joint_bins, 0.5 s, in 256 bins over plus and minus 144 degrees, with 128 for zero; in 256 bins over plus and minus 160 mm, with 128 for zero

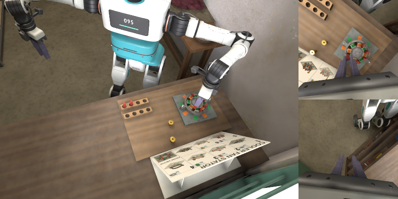R joints 108 81 -89 115 -79 106 -128, 359 -390 191, 0 0 -100, 28 96 0, 32. L joints 104 90 -93 116 -85 100 -74, 341 438 140, -1 0 -100, -98 18 1, 14. Torso joints 306. Base. Camera 864 279 900, -51 -9 -85, -29 95 8

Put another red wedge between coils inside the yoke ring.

128 128 128 128 128 128 128 63 126 128 127 129 126 125 127 0 128 128 128 128
